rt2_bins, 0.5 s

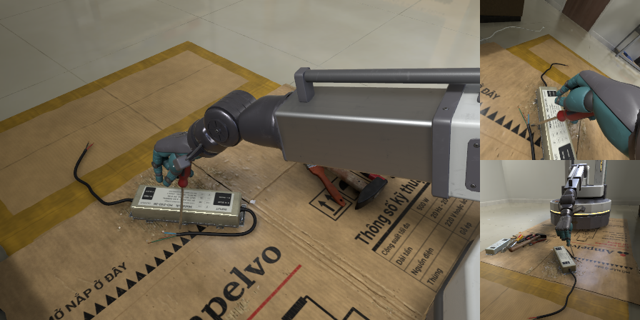R 770 161 123, 5 16 -99, 100 3 5, 0, tips 18 59 120, 21 77 123, 5 44 97, -12 27 92, -17 31 59. Camera 325 434 655, 51 -53 -68, -72 -69 0

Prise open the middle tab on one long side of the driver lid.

0 128 130 127 138 127 191 255 129 131 127 128 128 128 128 128 127 130 139 139 128 128 128
